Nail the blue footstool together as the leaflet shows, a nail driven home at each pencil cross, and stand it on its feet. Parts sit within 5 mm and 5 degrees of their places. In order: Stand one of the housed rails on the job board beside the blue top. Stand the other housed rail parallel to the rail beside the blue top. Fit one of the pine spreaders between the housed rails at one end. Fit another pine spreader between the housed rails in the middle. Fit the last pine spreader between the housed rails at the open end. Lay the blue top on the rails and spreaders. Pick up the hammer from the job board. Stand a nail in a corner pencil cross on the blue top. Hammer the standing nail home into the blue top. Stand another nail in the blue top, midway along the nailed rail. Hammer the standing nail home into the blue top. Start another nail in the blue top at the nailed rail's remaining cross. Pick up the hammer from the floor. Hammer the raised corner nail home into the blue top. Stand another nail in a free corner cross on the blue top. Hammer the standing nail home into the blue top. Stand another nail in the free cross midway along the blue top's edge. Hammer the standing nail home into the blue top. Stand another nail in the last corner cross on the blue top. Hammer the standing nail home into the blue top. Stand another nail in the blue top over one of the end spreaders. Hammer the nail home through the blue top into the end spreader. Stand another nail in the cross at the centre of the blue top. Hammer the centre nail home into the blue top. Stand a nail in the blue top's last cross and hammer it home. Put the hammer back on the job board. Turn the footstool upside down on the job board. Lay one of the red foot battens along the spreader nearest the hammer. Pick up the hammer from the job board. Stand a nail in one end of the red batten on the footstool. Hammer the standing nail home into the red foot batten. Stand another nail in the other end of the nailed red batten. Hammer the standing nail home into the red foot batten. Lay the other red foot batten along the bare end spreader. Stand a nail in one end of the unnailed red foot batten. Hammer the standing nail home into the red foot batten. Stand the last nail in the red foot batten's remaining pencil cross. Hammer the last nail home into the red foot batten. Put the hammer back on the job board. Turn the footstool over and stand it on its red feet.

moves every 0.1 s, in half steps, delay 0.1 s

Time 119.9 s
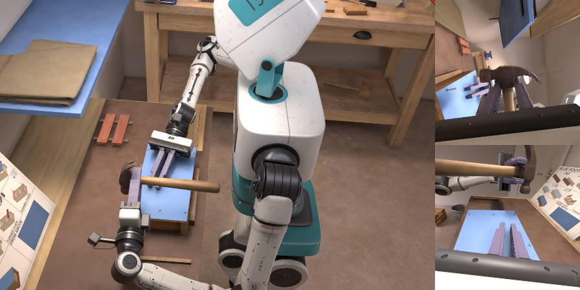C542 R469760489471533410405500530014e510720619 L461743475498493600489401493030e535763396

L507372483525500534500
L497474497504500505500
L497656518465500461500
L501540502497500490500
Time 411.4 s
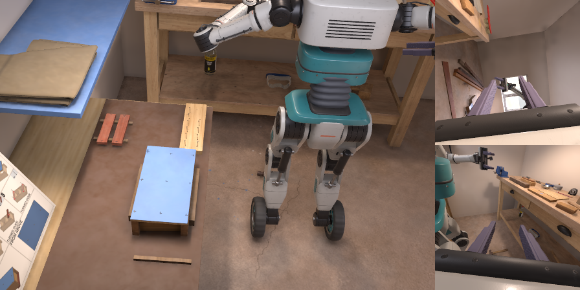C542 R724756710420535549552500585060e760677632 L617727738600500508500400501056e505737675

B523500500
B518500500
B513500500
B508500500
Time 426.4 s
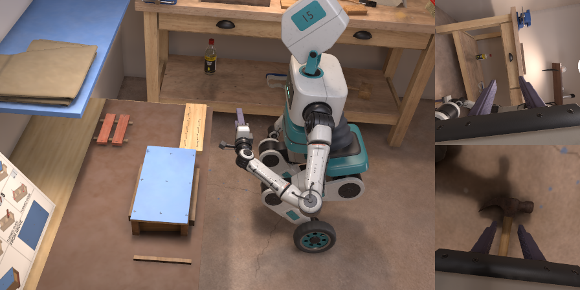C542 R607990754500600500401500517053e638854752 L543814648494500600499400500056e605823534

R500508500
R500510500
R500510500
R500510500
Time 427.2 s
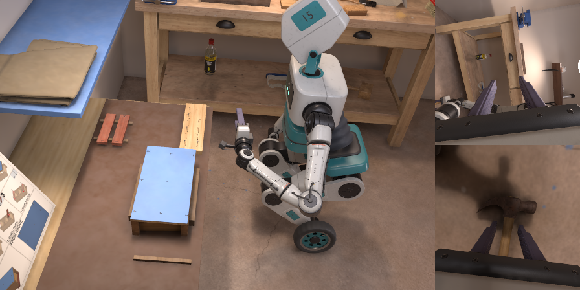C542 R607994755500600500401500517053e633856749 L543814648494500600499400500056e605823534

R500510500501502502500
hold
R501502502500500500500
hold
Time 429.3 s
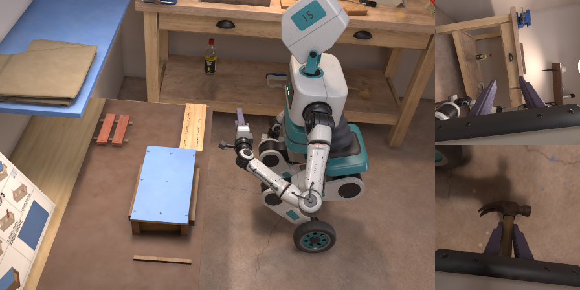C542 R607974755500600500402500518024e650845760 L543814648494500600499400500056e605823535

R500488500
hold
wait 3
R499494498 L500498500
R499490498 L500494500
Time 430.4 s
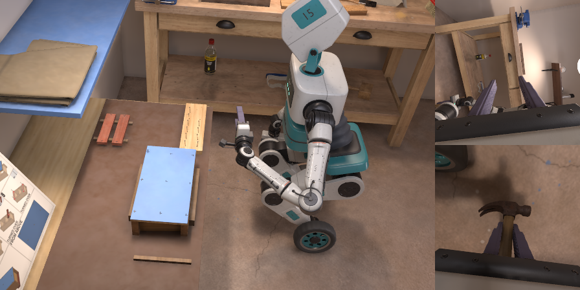C542 R607970755500600500402500518024e651840761 L543810648494500600500400500056e605818535

R497454499e503458503 L500460500e500460500
R500450500e504454505 L500452500e499456498
R501446502e504452507 L500448500e497454499
R501450502e504452505 L499452498e499456498
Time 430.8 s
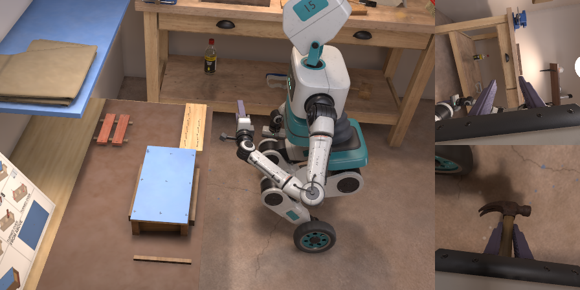C542 R607960754500600500402500518024e652830762 L543800649494500600499400500056e605809534

R500452500e501454504 L499456498e500458500
R500456500e501456502 L500458500e500458500
R500456500e501456502 L500460500e500460500
R499456498e501458502 L500460500e500460500
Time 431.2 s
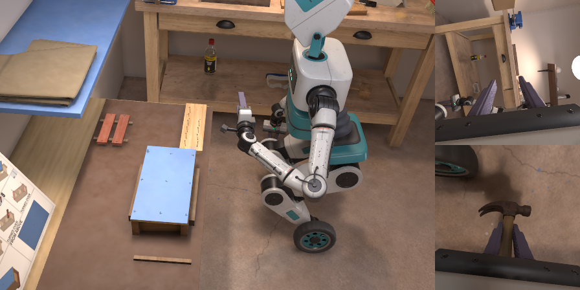C542 R607950755500600500402500518024e652821762 L543791648494500600499400500056e605799534

R499454498e501456504 L500458500e500460500
R502456499e501456502 L500458500e500460500
R500456500e501456502 L500458500e500458500
R500456500e499458503 L500460500e502458499
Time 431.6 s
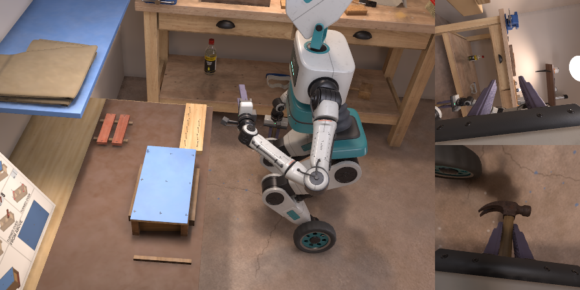C542 R607941755500600500402500518024e652812762 L543781648494500600499400500056e605790534

R498454501e501456504 L500458500e500458500
R500456500e501456504 L502458499e500460500
R500458500e501458502 L502460499e500460500
R500458500e501458502 L500462500e500460500
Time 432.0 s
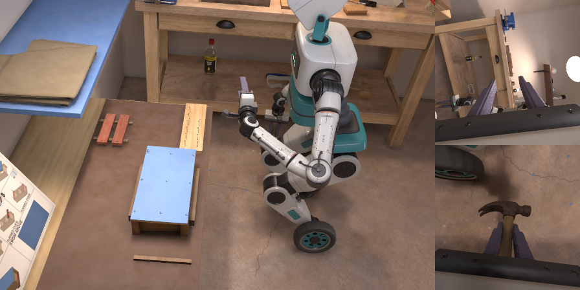C542 R607932755500600500402500518024e652803762 L543772648494500600499400500056e605781534

R500458500e501458502 L500462500e500460500
R500454500e501456504 L499458498e500460500
R500456500e501456502 L499458498e500460500
R500454500e501456502 L500458500e500458500
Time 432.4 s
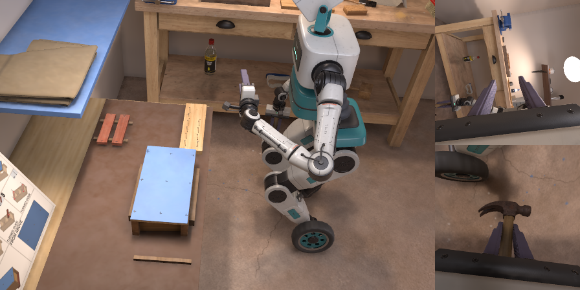C542 R607923755500600500402500518024e652794762 L543763648494500600499400500056e605772534

R499456498e501458502 L500460500e500458500
R500456500e501456504 L500458500e500460500
R500458500e499458503 L500460500e500460500
R500456500e501458502 L500460500e500460500
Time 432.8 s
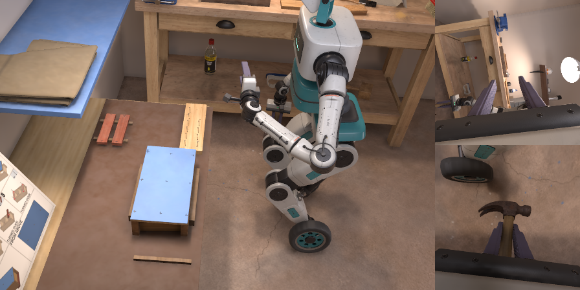C542 R607914755500600500402500518024e652785762 L543754648494500600499400500056e605763534

R499456498e501458502 L500460500e500460500
R500456500e501458502 L500460500e500460500
R500456500e501456504 L500458500e500460500
R500456500e501458502 L499460498e500460500
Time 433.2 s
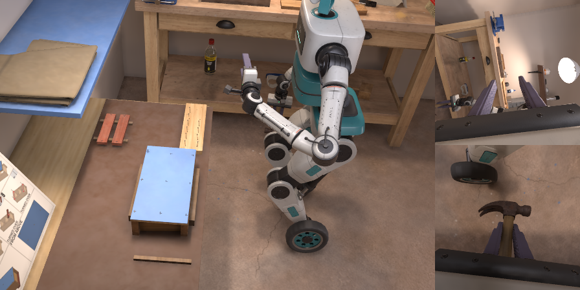C542 R607905755500600500402500518024e652776762 L543746649494500600499400500056e605754534

R500458500e501458502 L499460498e502460499
R500456500e501458502 L500460500e500460500
R499456498e501458502 L500460500e500460500
R499456498e501458502 L502460499e500460500
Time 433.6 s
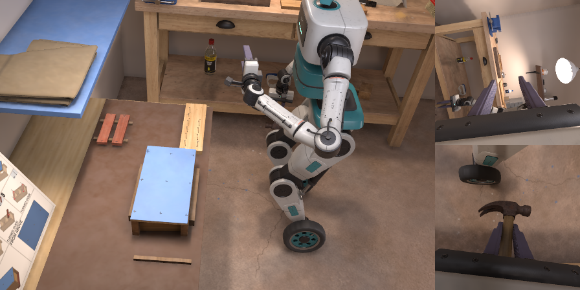C542 R607896755500600500402500518024e652767762 L543737649494500600499400500056e605746534

R500458500e499458503 L502462499e502460499
R500462500e496460499 L500466500e503462501
R500470500e495466497 L500474500e503466503
R499478498e497476499 L500482500e503476501
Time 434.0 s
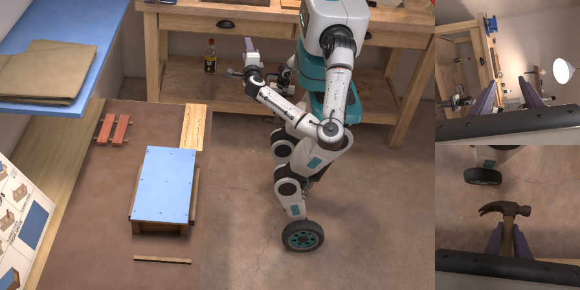C542 R607888755500600500402500518024e651759761 L543729649494500600500400500056e605737535

R500486500e498488501 L499488498
R499492498e501496502
Re503498503
R500494500
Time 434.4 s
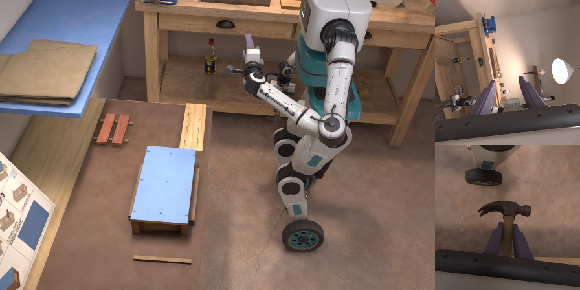C542 R607887755500600500402500518024e651758761 L543727648494500600499400500056e605736534

hold
hold
R487478504498506494500
R471458509494514489500
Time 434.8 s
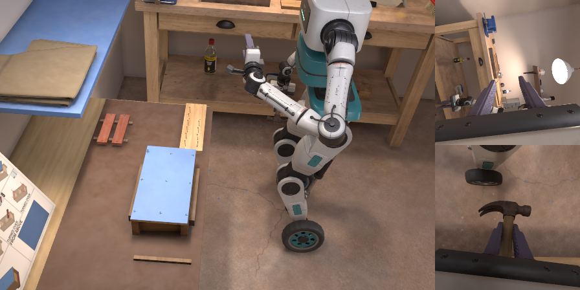C542 R607886755500600500402501518024e651757762 L543727648494500600499400500056e605736534

R454440515493522483500 L500500500
R452428515491526480500
R444422516491528478500
R445420518491528478500
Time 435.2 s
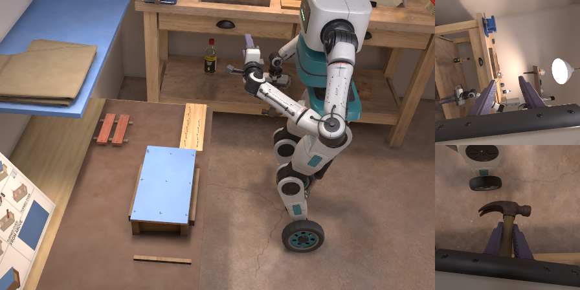C542 R598873758513599493407515534024e643755769 L543727648494500600499400500056e605736534

R444420514489528478500
R446418509487528479500e452500513
R446418500485528480500e451502509
R446418496483528480500e447500511
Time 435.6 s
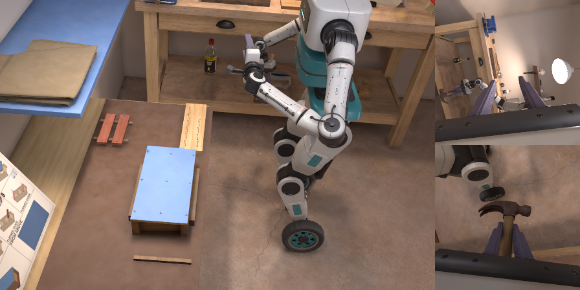C542 R586856760527594480420534550024e632755773 L543727648494500600499400500056e605736535

R448416494483526480500e447498511
R447414492481526481500e446498507
R446414490481526481500
R446414488479526481500e442488510
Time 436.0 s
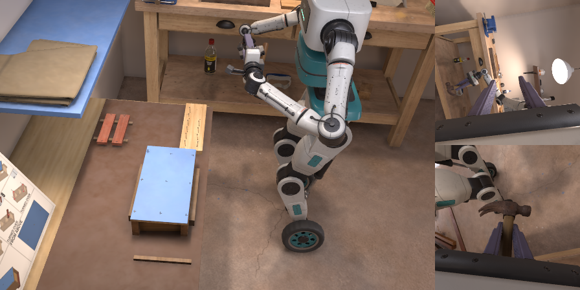C542 R574838758535585461438552559024e619755774 L543727648494500600499400500056e605736534

R448414487480526483500e444472522
R447414485480526483500e446462530
R446412482479526486500e452460528
R448412475477524486500e462460525
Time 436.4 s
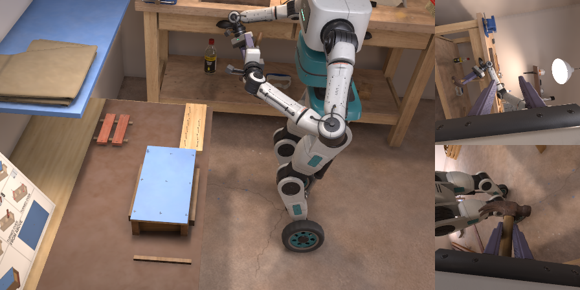C542 R563819755536573442458568560024e608748779 L543727648494500600499400500056e605736534

R450412468477524488500e470460524
R452410461476526491500e480464523
R451408457474526491500e488470516
R451408457472526492500
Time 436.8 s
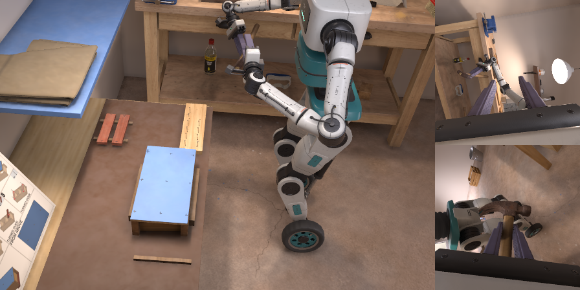C542 R552801748529559425476581554024e603740784 L543727648494500600499400500056e605736534

R449410458473526494500
R451410457473526494500
R452410454473524494500
R455412449475524495500
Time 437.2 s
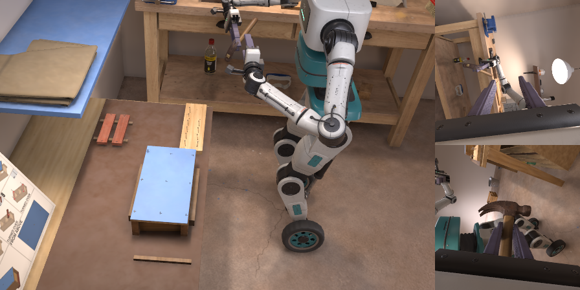C542 R541781738516542411490591541024e603740784 L543727648494500600499400500056e605736534

R459416444478522497500
R464422440479520498500
R466426433479518500500
R469430428482518502500
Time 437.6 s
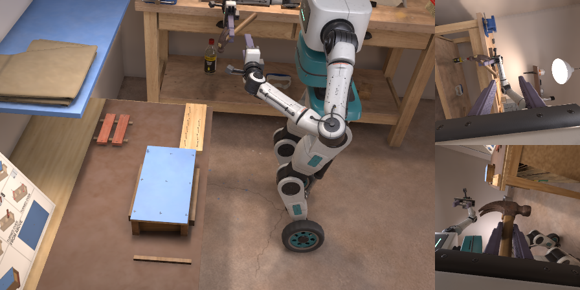C542 R533764726502528404499596527024e606741784 L543727648494500600499400500056e605736534

R470430426482518504500
R470430426482518504500
R472432425482518504500
R472432425482518504500
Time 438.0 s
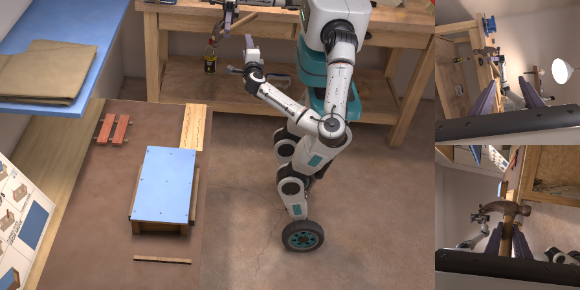C542 R526750710488516402501599516024e609744783 L543727648494500600499400500056e605736535

R470430426482518504500
R471432427483518505500e491526478
R476442436487516504500e489524478
R482452449489512504500
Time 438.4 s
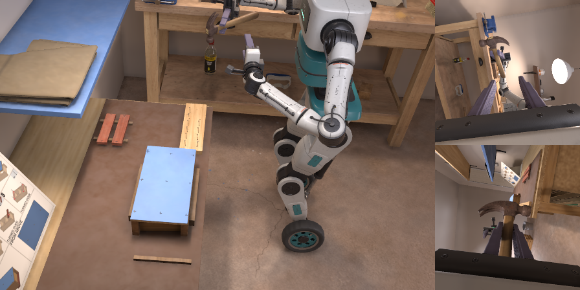C542 R520736694475504403501600504024e607748779 L543727648494500600499400500056e605736534

R489470472
R495490491497502503500
hold
hold
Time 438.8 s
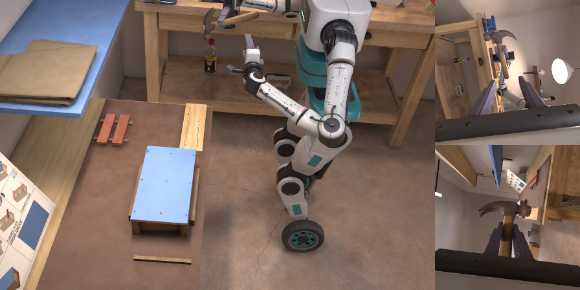C542 R518731689471501404500600501024e606749778 L543727648494500600499400500056e605736534

hold
B500500503
B500500509
R502496499499500503500 B500500517
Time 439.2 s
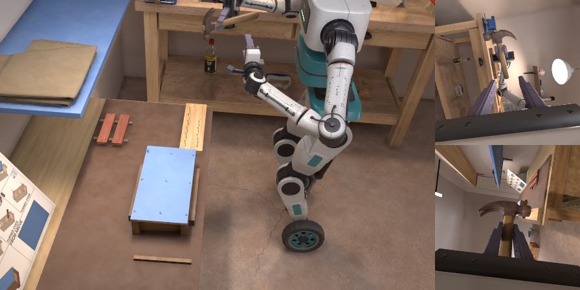C542 R518731688472501404500600501024e605749778 L543727647493500600499400500056e607736534

B500500524
B500500530
R499498498 B500500536
B500500542
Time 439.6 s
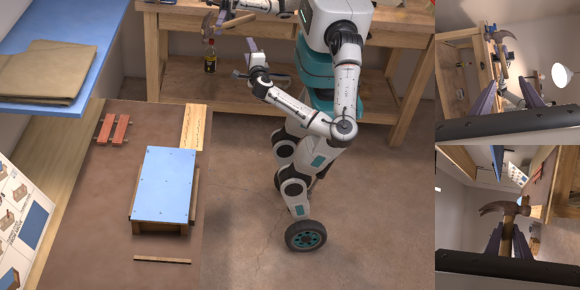C542 R516731677481500402500600500024e595749775 L545727640484500599499400500056e618736532

B500500548
L501500497 B500500554
B500500559
B500500563
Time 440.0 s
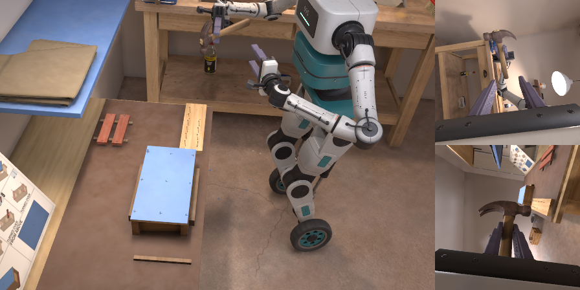C542 R514732658497500400500600500024e577749767 L549727626469500595499400500056e639736532

R501496497 B500500568
B500500572
B500500575
B500500578
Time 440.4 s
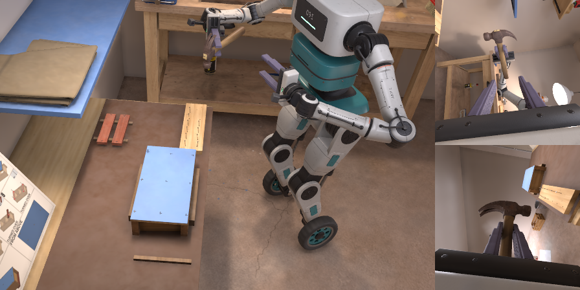C542 R518731633519500402500600500024e555749752 L559727608449500586499400500056e667736536

B500500580
B500500582
B500500583
B500500584
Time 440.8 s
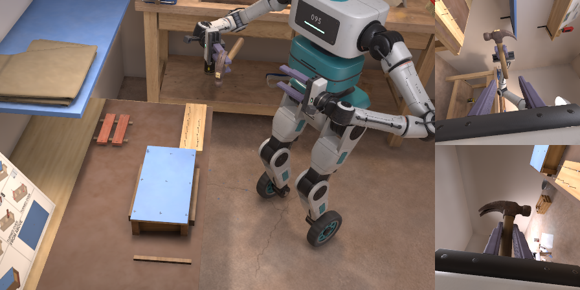C542 R528731605543500410500600500024e535749731 L574727592429500571500400500056e696736549

B500500584
B500500584
B500500583
B500500581
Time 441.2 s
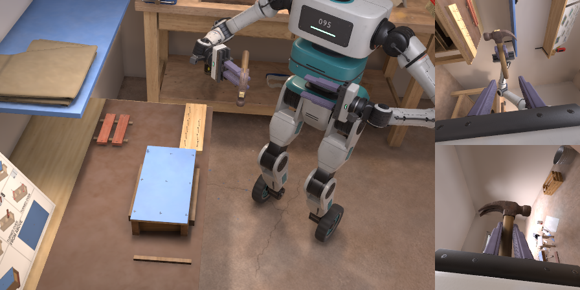C542 R546731581564500423500600500024e520749704 L593727580414500550500400500056e723736569

B500500579
B500500576
R500498500498500501500 B500500573
B500500569
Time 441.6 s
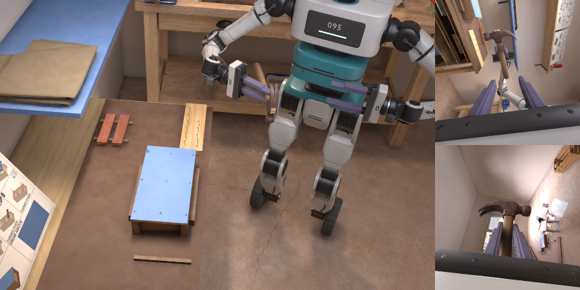C542 R567731563580501440499600500024e513749676 L613727573404500529500400499056e742736592

B500500565
R499496503 B500500561
B500500556
B500500550
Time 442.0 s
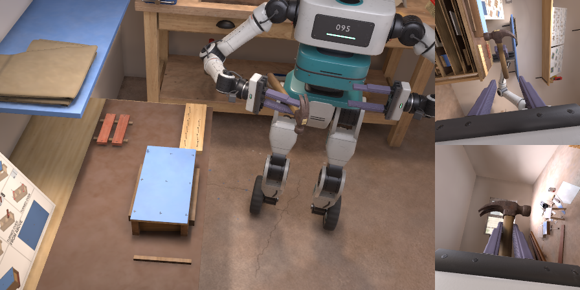C542 R586731553590501457499600500024e512749654 L630727571401500511500400499056e753736614

B500500545
B500500539
R498498501 B500500532
L498498501 B500500526
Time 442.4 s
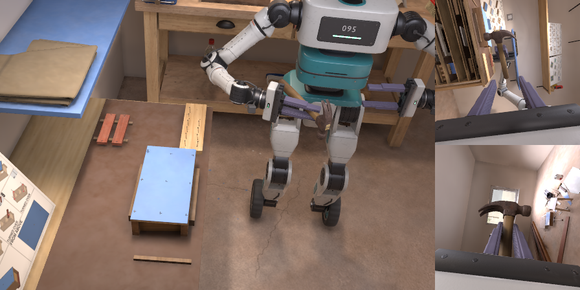C542 R600731548595501468499600500024e514749640 L641727571400500498500400499056e757736629

B500500519
B500500512
R498496501499502498500 B500500506
L498500501 B503500502
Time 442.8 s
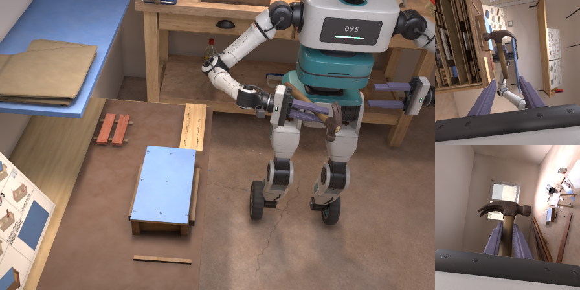C542 R604731547596501471499600500024e515749635 L645727572400500494500400499056e758736634

B511500500
B520500499
B529500500
B537500500
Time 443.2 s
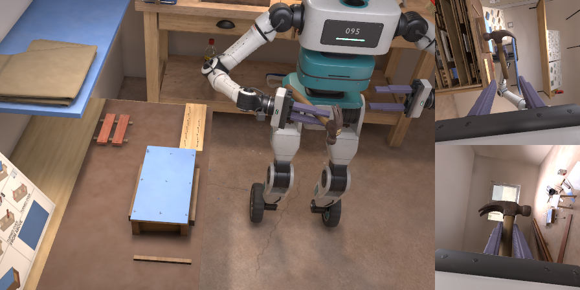C542 R603731539596500471499600500024e515749628 L644727564400500494500400499056e758736626

B545500500
B551500500
B557500500
B562500500
